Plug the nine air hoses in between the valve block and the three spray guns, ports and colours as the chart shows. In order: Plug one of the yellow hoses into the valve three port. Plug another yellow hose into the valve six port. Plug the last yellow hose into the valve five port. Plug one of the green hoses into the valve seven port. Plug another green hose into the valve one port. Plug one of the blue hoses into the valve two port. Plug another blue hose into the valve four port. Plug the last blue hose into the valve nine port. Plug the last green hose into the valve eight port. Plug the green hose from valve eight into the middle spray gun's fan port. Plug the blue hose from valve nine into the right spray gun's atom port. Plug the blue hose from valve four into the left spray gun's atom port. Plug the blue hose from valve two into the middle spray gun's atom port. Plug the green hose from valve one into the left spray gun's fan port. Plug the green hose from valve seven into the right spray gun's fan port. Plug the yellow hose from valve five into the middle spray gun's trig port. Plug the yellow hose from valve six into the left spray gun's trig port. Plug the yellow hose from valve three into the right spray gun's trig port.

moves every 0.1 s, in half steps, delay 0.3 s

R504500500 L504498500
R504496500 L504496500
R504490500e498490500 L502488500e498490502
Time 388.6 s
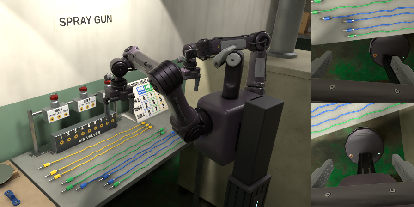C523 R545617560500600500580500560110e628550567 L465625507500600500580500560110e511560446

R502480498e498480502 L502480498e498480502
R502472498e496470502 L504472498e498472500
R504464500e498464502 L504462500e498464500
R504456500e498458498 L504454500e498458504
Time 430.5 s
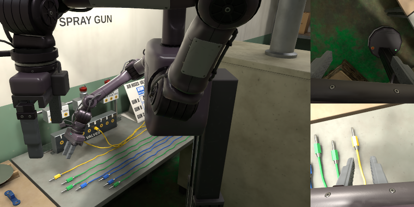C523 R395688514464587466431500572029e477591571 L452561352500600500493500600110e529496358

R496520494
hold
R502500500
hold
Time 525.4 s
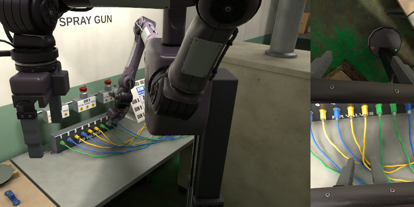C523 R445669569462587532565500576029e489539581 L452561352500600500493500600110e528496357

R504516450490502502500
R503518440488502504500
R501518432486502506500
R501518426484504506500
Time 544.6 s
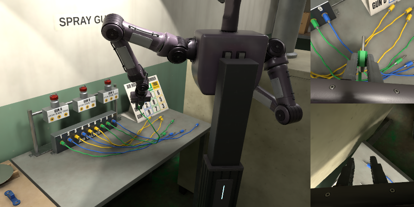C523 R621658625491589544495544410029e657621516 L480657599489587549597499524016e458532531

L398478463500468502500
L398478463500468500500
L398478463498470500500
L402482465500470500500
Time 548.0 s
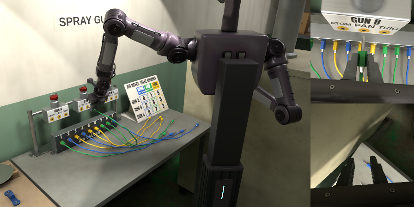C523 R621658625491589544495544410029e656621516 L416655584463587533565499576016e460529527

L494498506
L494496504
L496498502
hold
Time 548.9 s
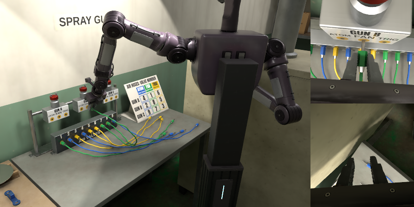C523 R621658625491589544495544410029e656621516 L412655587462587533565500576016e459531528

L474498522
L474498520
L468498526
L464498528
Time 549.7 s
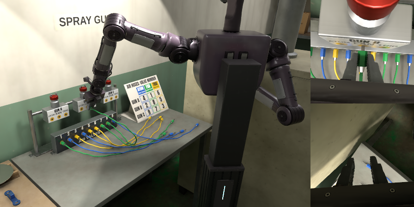C523 R622658624490589545495544411029e657621516 L410655589464588531566500575016e458534530

L492496508
L500496502
L506496498
L506496496
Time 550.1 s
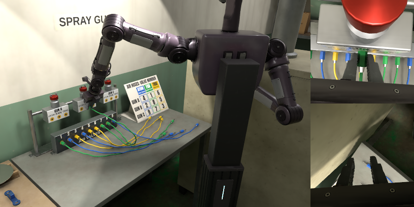C523 R621658624491589544495544410029e657621516 L408655590464588531566500576016e457534530

hold
hold
hold
L504496496
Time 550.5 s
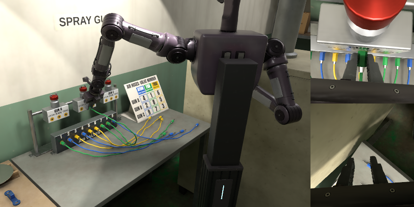C523 R620658625491589544495544410029e656621516 L408655590463587532565500576016e458533530

hold
hold
hold
L504496496500500500512
hold
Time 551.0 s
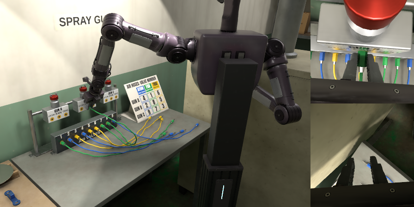C523 R621658625491589544495544410029e656621515 L408655590463587532565500576016e458533529

hold
hold
L504496496
hold
L506494496
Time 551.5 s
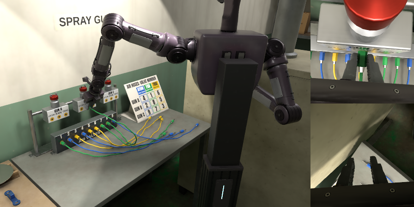C523 R621658625491589544495544410029e656621515 L408655590463587532565500576017e458533529

L516484486
L528468476
L542450464
L556442463502502502500
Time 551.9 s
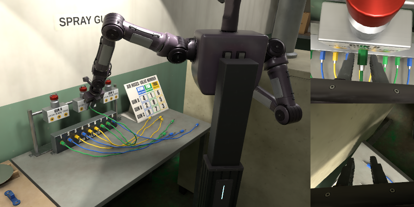C523 R621658625491589544495544410029e656621516 L409655590463587532565500576028e458532529

L574442477500508502500
L588452503500516500500
L592472535500524500500
L593490561500528500500
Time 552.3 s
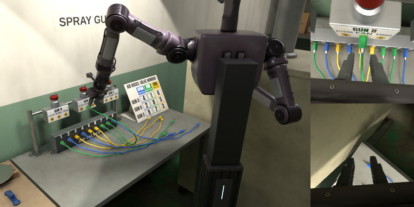C523 R621658625491589544495544410029e656621516 L417645583462587533566500575028e465522524

L593498569500530498500
L591500569500532498500
L593498569500532500500
L593498569500530500500
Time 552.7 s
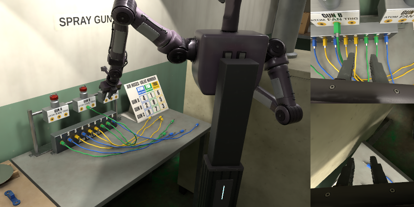C523 R621658624491589544495544410029e656621516 L437639590468586539577501564028e470516521

L593498567500530500500
L595500565500530500500
L597504563500530500500
L599508559502530500500
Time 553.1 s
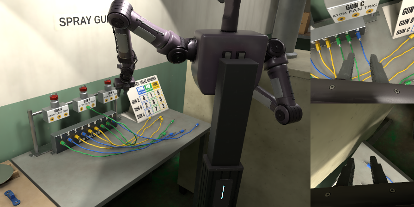C523 R621658625491589544495544410029e656621516 L454639603477587544589500546028e465521525

L600514551502528500500
L602520543500528500500
L604526535500526500500
L606530529500526500500
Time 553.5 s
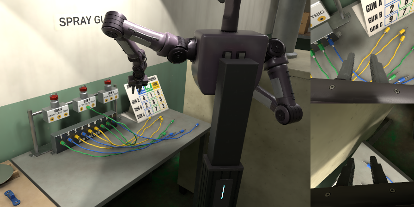C523 R621658625491589544495544410029e657621516 L478640619489587549598500522028e457533532

L606536521500524500500
L606538519500524500500
L606540517500524500500
L606540515500522500500
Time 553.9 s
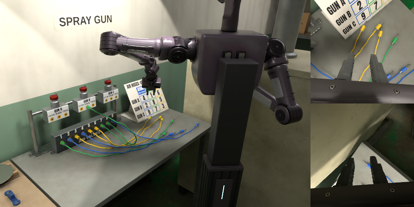C523 R621658625491589544495544410029e657621516 L500646628499587550600500502028e452556543

L606540515500522500500
L606538515502522500500
L606538515502524500500
L604540515500524500500
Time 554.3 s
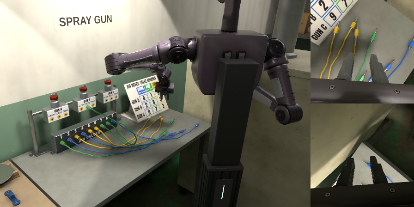C523 R621658625491589544495544410029e657621516 L523655632508587549599500484028e456582553

L604540515500522500500
L602542515500522498500
L600546513500522500500e558544543
L592556511500520500500e554534542
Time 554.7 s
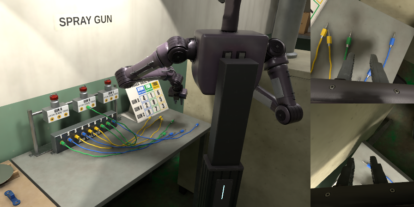C523 R621658625491589544495544410029e657621516 L546664636516587547594500466028e467601563

L574574507500516500500
L550586504502512498500
L526584502502506498500
L508572498
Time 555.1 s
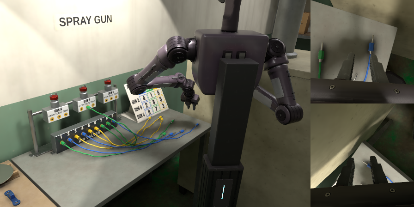C523 R621658625491589544495544410029e657621516 L566673639523587544588500453028e481611572

L502552496
L498534498
L498516498
hold
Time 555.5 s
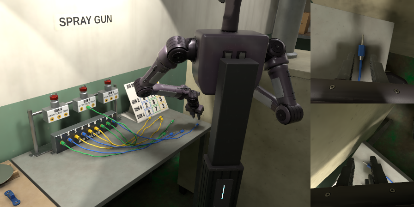C523 R621658625491589544495544410029e657621516 L576693640526587542585500447028e488616574

hold
hold
hold
hold
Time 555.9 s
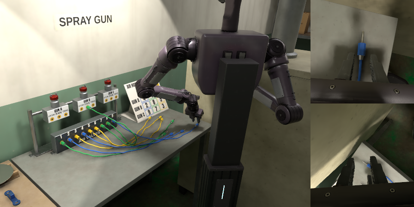C523 R621658625491589544495544410029e657621516 L576698640527587542585500447028e489617574

L498498500
hold
L498500500
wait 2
L504508504
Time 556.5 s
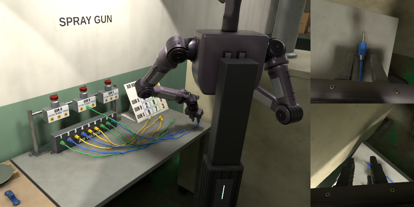C523 R621658625491589544495544410029e657621516 L575698640527587542585500447028e489616574

L510520510
L514530514e524506518
L514534514
L510530514
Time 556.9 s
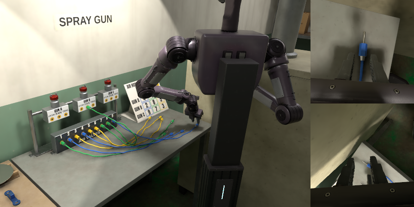C523 R621658625491589544495544410029e657621516 L576700641527587543585500447028e490617574

L506520510
L504510504
hold
hold
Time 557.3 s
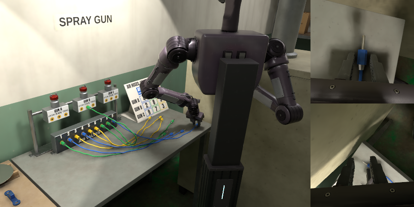C523 R621658625491589544495544410029e657621516 L578706644526587542585500447028e495618577

L500498498500500500472
hold
hold
hold
hold
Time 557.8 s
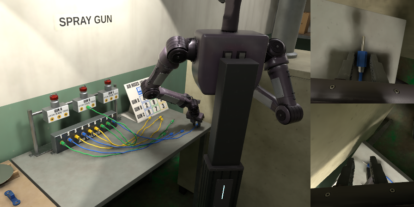C523 R621658625491589544495544410029e657621516 L579707645527587542585500447028e497619578

hold
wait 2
L496482494
L494462492
L492440490
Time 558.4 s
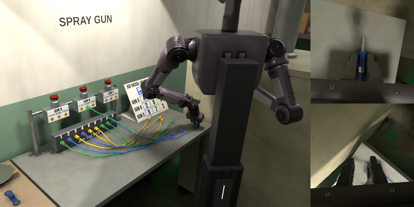C523 R621658625491589544495544410029e657621516 L579707645527587542585500447016e497619578

L490422488
L482406484500498500500e462480492
L472402480500496500500e458478488
L452410478500488500500e454478476
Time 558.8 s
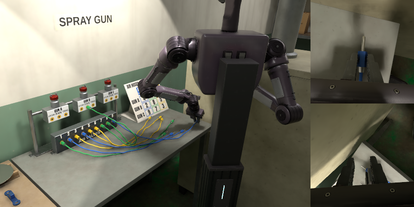C523 R621658625491589544495544410029e657621516 L577697643527587543585500447016e493617577

L430424475498480500500e450476464
L410444471498474500500e446468456
L398462471500470502500e442460451
L394472471500466502500e442454449
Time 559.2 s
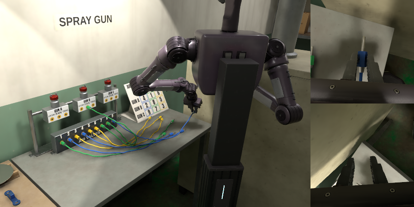C523 R621658625491589544495544410029e657621516 L569677639524586544588500453016e483613573

L394476471500466500500e444446451
L394476469500466500500e446438452
L394474469500466500500e452430452
L394474469500466500500e456420456
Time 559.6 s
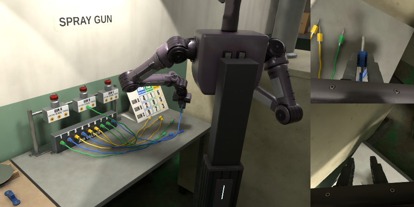C523 R621658625491589544495544410029e657621516 L550670634514587548596500471016e470604562

L396476469500466502500e462414466
L396474469500466502500e468408468
L394474471500466500500
L394474469500466500500
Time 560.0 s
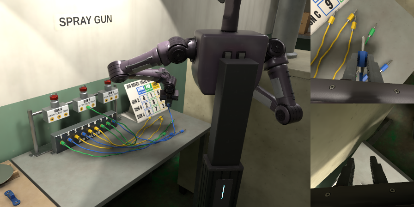C523 R621658625491589544495544410029e657621516 L523664627500587550600500500016e458588552

L396474467500466500500
L396474467500468500500
L396474467498468502500
L396472467498466502500
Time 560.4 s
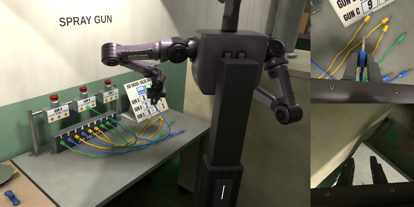C523 R621658625491589544495544410029e657621516 L499658621487587549597500526016e452565545

L396472467500466500500
L396474467500466500500
L396474467500468502500
L398480471500468502500
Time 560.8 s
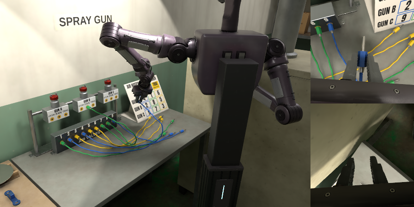C523 R621658625491589544495544410029e657621516 L476652614475587543587500549016e453543541

L402488477500470500500
L418508491500478500500
L436526505500486502500
L458532510
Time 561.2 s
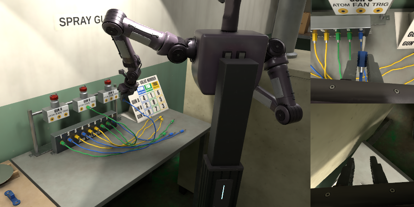C523 R621658625491589544495544410029e657621516 L456648608466587537574500567016e458529537

L478526512
L494512506500500500500
hold
hold
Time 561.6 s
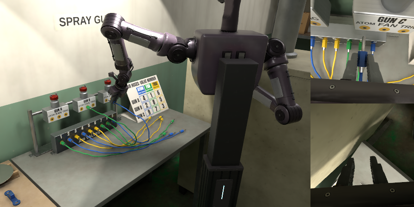C523 R621658625491589544495544410029e656621516 L440654609462587532566500576016e456533538

hold
hold
hold
hold
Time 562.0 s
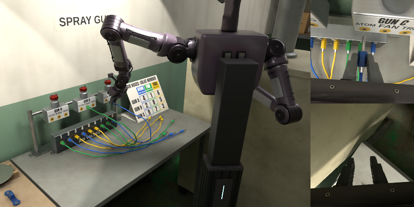C523 R621658625491589544495544410029e656621516 L439654610462587532565500576016e455536539

hold
L504498498
hold
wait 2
L498498502
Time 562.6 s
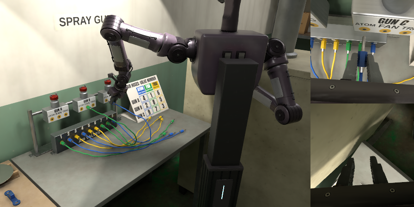C523 R621658625491589544495544410029e656621516 L439655610462587532566500576016e455536539

L494498506
L492498506502500500500
L492498506
L492496506
L492496506
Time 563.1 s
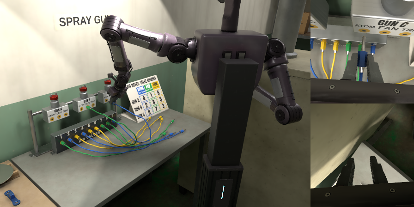C523 R621658625491589544495544410029e656621516 L439655611462587532566500575016e455536539

L490498508
L488498510
L486498512
L484498514
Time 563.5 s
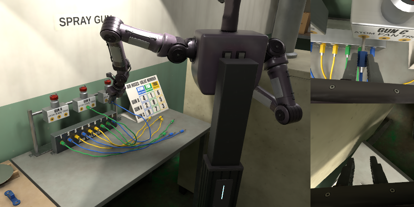C523 R621658625491589544495544410029e656621516 L436655612462587533566500576016e455537539

L480498518
L478498518
L474498522
L468498526
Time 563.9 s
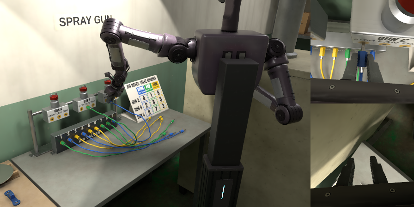C523 R621658624491589544495544410029e656621516 L434655615463587533566500575016e454540539

L466498528
L472498522
L478498518
hold
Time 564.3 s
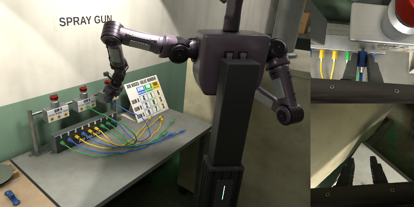C523 R622658624490589545495544410029e657621516 L432655616463587532566500575016e454542540

L484498512
L492498506
L500498500
L506498496
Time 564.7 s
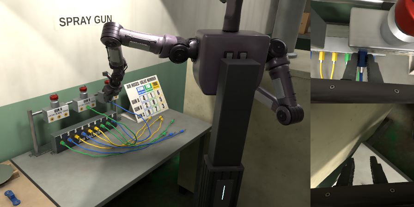C523 R622658624490589545495544410029e657621516 L431655617464588532566500575016e453543540

L506496496
L506496496
hold
hold
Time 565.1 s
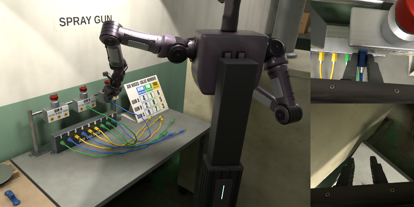C523 R621658625491589544495544410029e656621516 L431655617463587532565500576016e454541540

L506496496500500500512
hold
hold
hold
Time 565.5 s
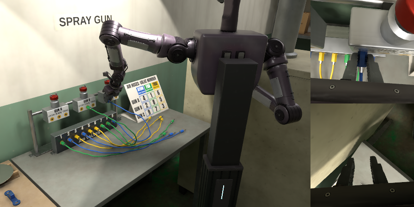C523 R620658625491589544495544410029e656621516 L431655617462587533565500576016e454541540

L504496496
L510488490
L520476482
L534460472
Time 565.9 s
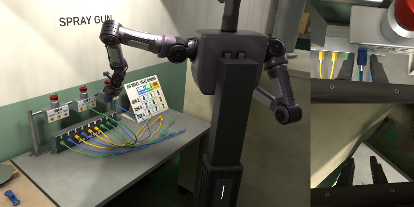C523 R621658624491589544495544410029e656621515 L432655616463587533565500576028e454541540

L548448464
L564442467500506502500
L578446479500514502500
L586464503500524500500
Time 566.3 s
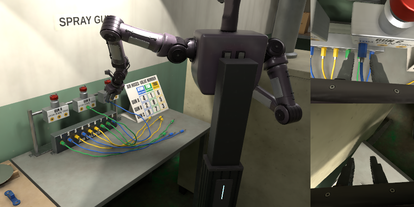C523 R621658625491589544495544410029e656621516 L436650613463587533565499576028e456534538

L588484527500534498500
L586496541500536498500
L584500543500536500500e484526518
L584502539500536500500e484532522
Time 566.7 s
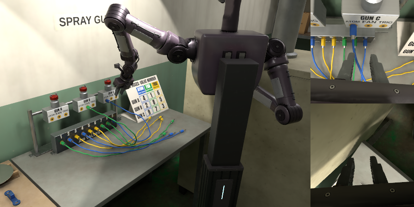C523 R621658624491589544495544410029e656621516 L452639609465586537573500568028e461524533

L586504533500536500500
L584510525500536500500
L582516519500536500500
L580522513502536500500
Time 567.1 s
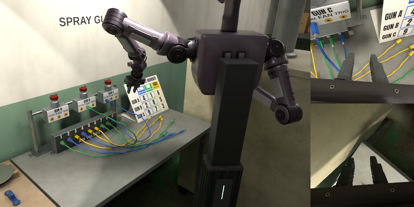C523 R621658625491589544495544410029e657621516 L470639618477587544589500546028e458529537

L578526509502536500500
L576532501500536500500
L576538493500536500500
L576540489500536500500
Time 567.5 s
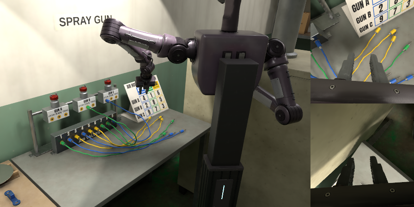C523 R621658625491589544495544410029e657621516 L486642623488587549597500523028e454540540

L576540489500536500500
L574540489500536500500
L576542489500536498500
L576542487500538498500
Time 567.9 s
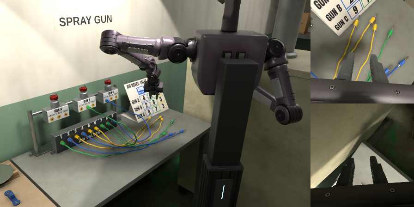C523 R621658625491589544495544410029e657621516 L502650623502587550600500496028e452553543

L574540487500536500500
L576540487502536500500
L576542487500536500500
L574550487500536500500
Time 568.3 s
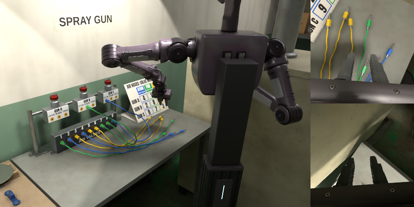C523 R621658625491589544495544410029e657621516 L520661621518587547594499465028e452569545

L570558487500534500500
L556574489500528500500
L540586494500520500500
L524584496500510500500
